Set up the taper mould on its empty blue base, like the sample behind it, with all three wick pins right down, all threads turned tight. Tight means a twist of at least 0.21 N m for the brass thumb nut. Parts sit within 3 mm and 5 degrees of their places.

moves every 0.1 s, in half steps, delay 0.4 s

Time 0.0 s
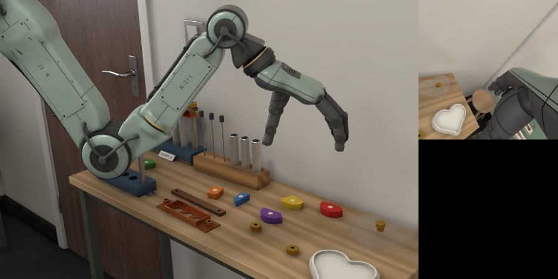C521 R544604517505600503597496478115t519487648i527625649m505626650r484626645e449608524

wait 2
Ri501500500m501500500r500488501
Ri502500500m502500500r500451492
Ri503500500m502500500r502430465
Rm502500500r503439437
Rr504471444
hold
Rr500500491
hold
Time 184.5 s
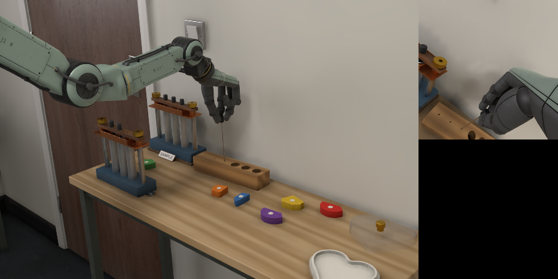C521 R504638656506600506566491575004t520542649i531565650m508567650r486548579e425584564

Rr500500497
Rr500501497
Rr500501497
R500496500
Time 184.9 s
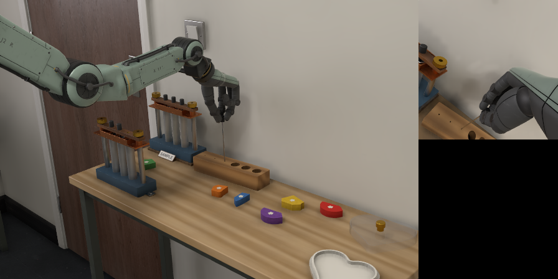C521 R504638656506600506566491575001t520545648i531565650m507567650r486549574e425584564

R500480500r500501497
R500460500
R496438499
R487424498r500501498
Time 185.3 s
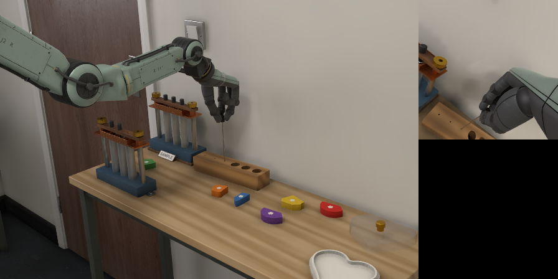C521 R504638656506600506565491575001t520545648i531564650m507567650r486550571e425584564

R472428494506502494500
R460442491510502490500
R449454488513502487500
R438458488517502486500
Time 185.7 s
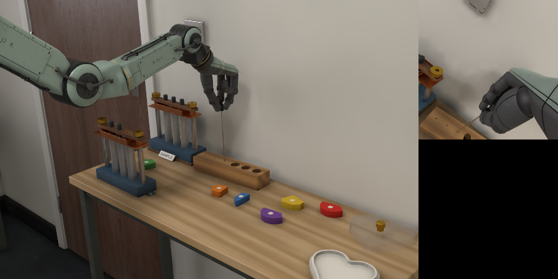C521 R503625655506600507566491575001t520545648i531564650m507567650r486551568e425584564

R429462485519502485500
R420460481516502485500
R408458481513502487500
R404456482507502493500
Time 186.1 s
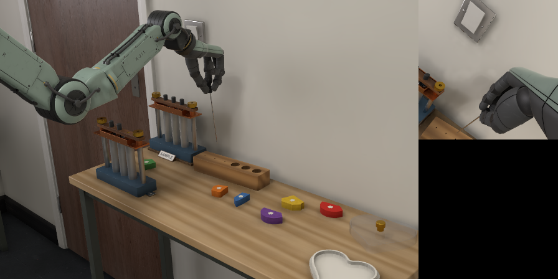C521 R493613654516597517565476572001t520545648i531564650m507567650r486551567e415595558

R404454482501502499500
R407454485491504508500
R410454491481504518500t500516495r500501500
R415452496477502522500
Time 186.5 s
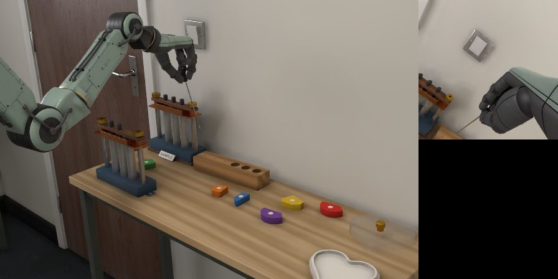C521 R474603650526593527563463568001t520545648i531564650m507567650r486551567e401606550

R417454498477502522500
R434462498480502520500
R456474498486502514500
R477486500491500508500
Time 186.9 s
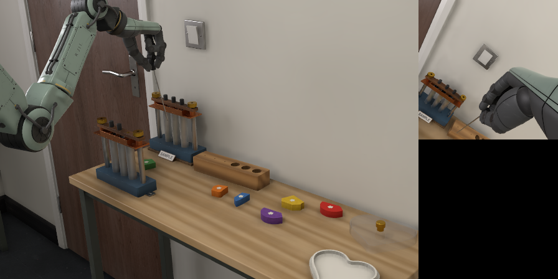C521 R453593647517597517568476569001t520545648i531564650m507567650r486552567e398603557

R492496500
R500500500499500501500
R500500500
hold
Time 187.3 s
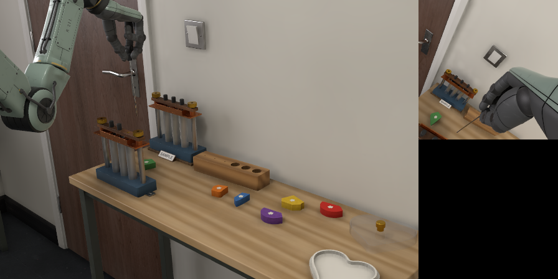C521 R442587646507600507571490570001t520546648i531564650m507567650r486552567e397597566

R496508496
R487520490
R482530484
R480534483
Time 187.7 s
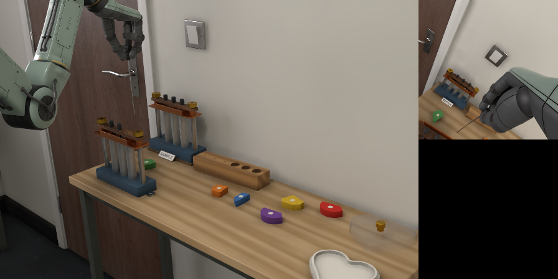C521 R442587646507600506571491570001t520546648i531564650m507567650r486552567e397597566

R485528487
R492520491
R496514496
R499512499
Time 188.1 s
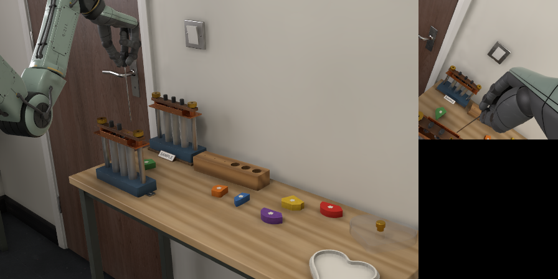C521 R438593643507600506571491570001t520546648i531564650m507567650r486552567e394602561

R500512500
R500512500
hold
R500502500
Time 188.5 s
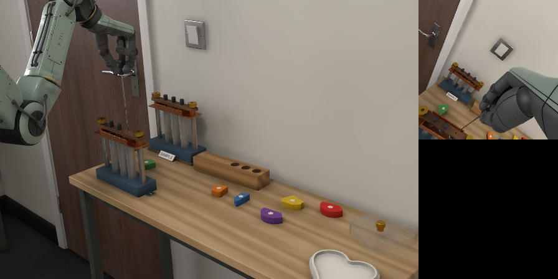C521 R437597642507600506571491570001t520546648i531564650m507567650r486552567e393604558

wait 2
R500512500
R501524499499500501500
R501532499
R501540501500500503500
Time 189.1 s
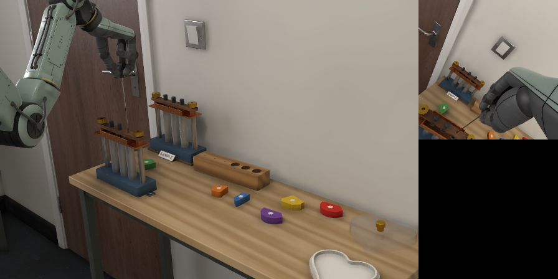C521 R437598642507600506571491570001t520546648i531564650m507567650r486552567e392604557

R501552501
R503564500499500501500
R501572499
R499578499
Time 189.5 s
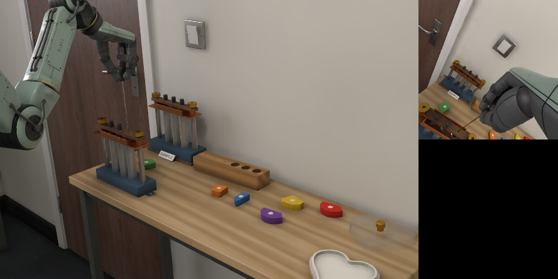C521 R437602642506600506571492570001t520546648i531564650m507567650r486552567e392606555

R500578500
R500578500
R501578499
R501572499
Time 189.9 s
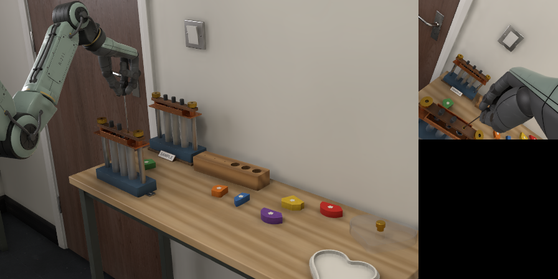C521 R437615642505600506571492570001t520546648i531564650m507567650r486552567e389610548

R500562497t499516494m500490496
R499550499
R500542500
R500534500
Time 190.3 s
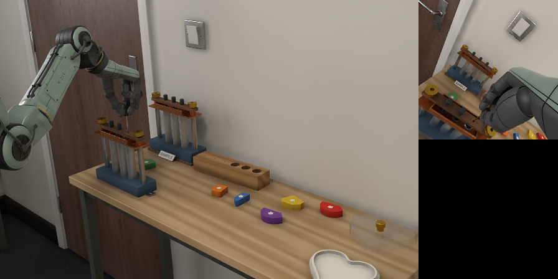C521 R437629642505600506571492570001t520546648i531564650m507567650r486552567e387612542

R499524499
hold
hold
R501506499
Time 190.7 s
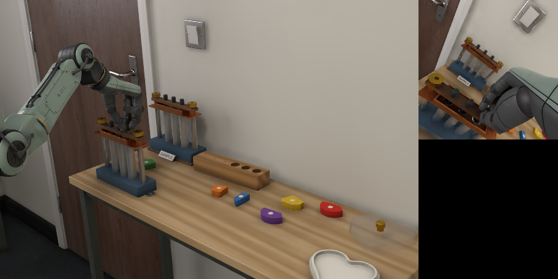C521 R437638642505600506571492570001t519546648i531564650m508567650r486552567e385614540

R501500499t500511496i499495498m500493497
R500500500t500504499i499498499m500497499
Rt500499500i500501500m500500499
Rm500501500
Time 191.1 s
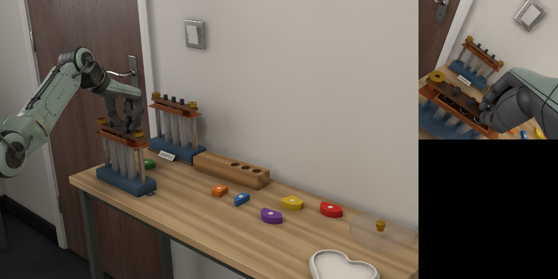C521 R437639642505600506571492570001t519546648i531564650m508568650r486552567e385614540

Rt500499500i500501500
Rt500499500m500501500
Rt500497500i499503500m500503500
Rt500494500i500508500m500506500r500498504
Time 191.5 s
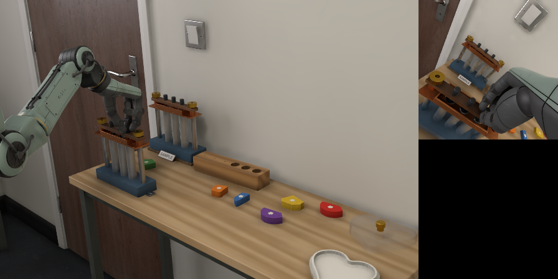C521 R437638642505600506571492570003t520545648i531565650m508569650r486552567e385614540

Ri500510499m500505499r500497507
Rt500497500r500497508
R500498500i500502500m501500500r500498507
R500484500i500498500m501499500r500499506
R501468499t500496500i500501500m500502500r500500504
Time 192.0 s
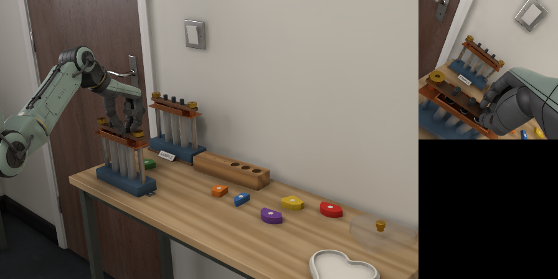C521 R437639642505600506571493570015t519539648i531573650m508574650r486550571e385614540

R504454499504500496500t500493500i500506500m500506500
R507448496509500492500t500490500i500510500m500510500
R510448493513500485500t500489500i500511500m500511500
R516452490519500479500t500489500i500510500m500511500
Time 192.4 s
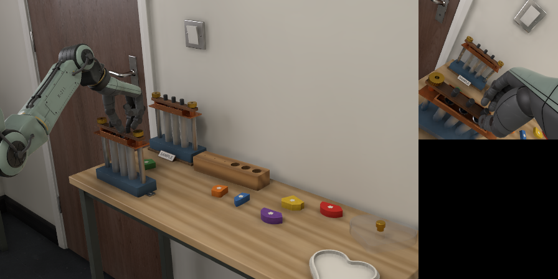C521 R437635642505600506571492570017t519538648i531575649m508575650r486548579e386613541

R514462492519500482500m500507500
R510474493513500487500
R506488497
hold
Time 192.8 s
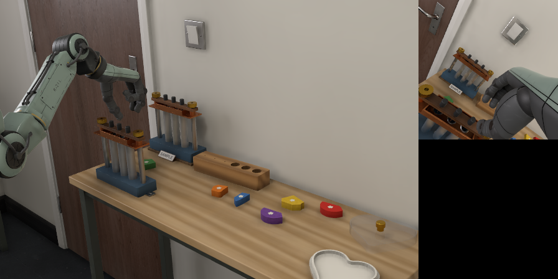C521 R440624641516597516569477569042t519526648i531587649m508587650r486548579e384614537

R500500500501500499500
hold
hold
hold
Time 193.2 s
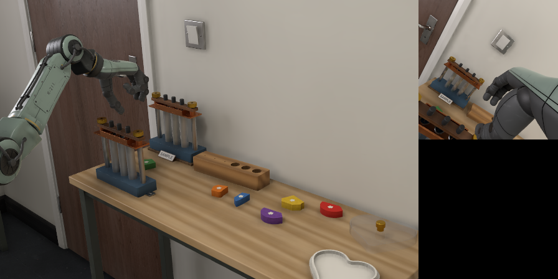C521 R442620641521595521568470567050t519522648i531590650m508591650r486548579e383615535

hold
hold
hold
hold
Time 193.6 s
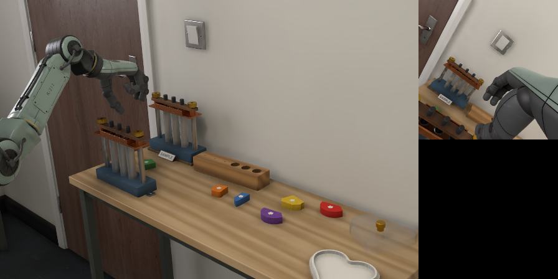C521 R442620640522595522567469567050t519521648i531590650m508591650r486548579e383616534

hold
hold
hold
hold
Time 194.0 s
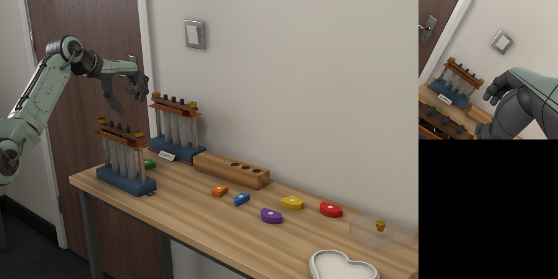C521 R442620640522595522567469567050t519521648i531590650m508591650r486548579e383616534

hold
hold
hold
hold
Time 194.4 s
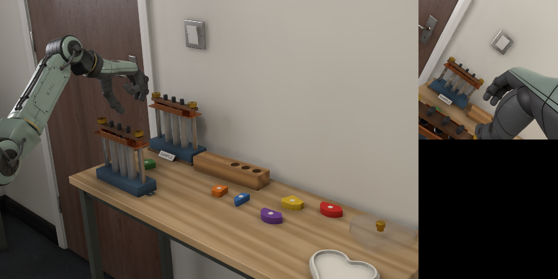C521 R442620640522595522567469567050t519521648i531590650m508591650r486548579e383616534

done
